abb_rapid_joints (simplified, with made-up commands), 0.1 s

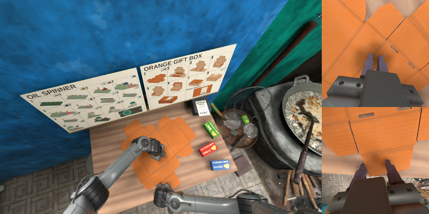R joints -3 15 -77 83 10 -72 44, 119 -10 866, 4 -9 -100, 41 -91 10, 55. L joints 24 4 -66 53 -49 -42 -22, 312 -32 868, -12 -17 -98, -81 58 0, 16. Torso joints 732. Base. Head -12 66. Camera 218 -12 1842, 40 -8 -91, -21 -98 0
T_ROB_R: MoveAbsJ [-3.1,14.9,-77.5,82.8,10.1,-71.7,44.0], v10, fine, tool0;
T_ROB_R: g_MoveTo 54.5;
T_ROB_L: MoveAbsJ [24.5,3.6,-65.8,53.3,-48.9,-42.1,-21.5], v10, fine, tool0;
T_ROB_L: g_MoveTo 15.7;
Set_torso [731.8];
Set_base [0.0,0.0,0.0];
Set_head [-12.0,65.9];

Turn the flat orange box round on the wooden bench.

T_ROB_R: MoveAbsJ [-1.8,20.1,-79.2,86.4,7.2,-70.5,40.0], v300, fine, tool0;
T_ROB_R: g_MoveTo 54.0;
T_ROB_L: MoveAbsJ [22.3,4.4,-63.7,55.2,-45.9,-43.5,-16.7], v100, fine, tool0;
Set_base [0.0,0.1,0.0];
